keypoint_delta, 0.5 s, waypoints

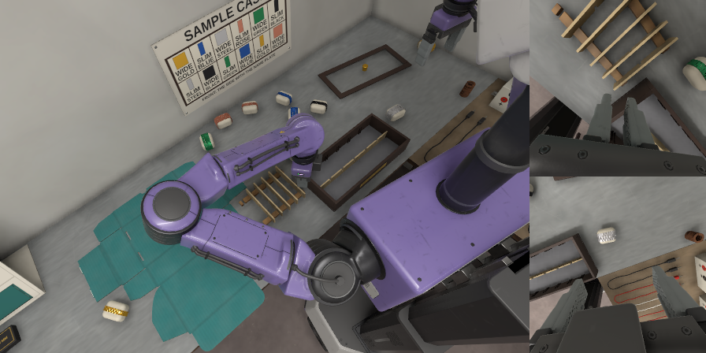R 421 576 713, 0 100 0, 88 0 48, 94. L 39 738 421, 1 100 0, 21 0 98, 20. Base. Camera 846, -8 86 51, 100 10 0

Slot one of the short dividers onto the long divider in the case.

R500500500500501500500500500 L365532485518501489479501510 B500500500
